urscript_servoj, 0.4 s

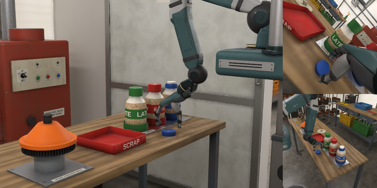R joints -11 60 139 -55 0, 400 84 47, 0 0 -100, 98 20 0, 76, tips 15 1 124, 21 93 125, 4 92 125. Torso joints 801. Camera -489 1267 430, 65 -74 -17, -75 -66 0
servoj([-0.1986, 1.0391, 2.4182, -0.9588, -0.0018])
rq_move(52)
set_thumb([0.015, 0.001, 0.124])
set_index([0.021, 0.093, 0.125])
set_middle([0.004, 0.092, 0.125])
set_torso([0.801])

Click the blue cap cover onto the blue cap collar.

servoj([-0.1994, 1.0769, 2.3939, -0.9722, -0.0008])
rq_move(81)
set_thumb([0.015, 0.007, 0.124])
set_index([0.021, 0.088, 0.125])
set_middle([0.004, 0.087, 0.125])
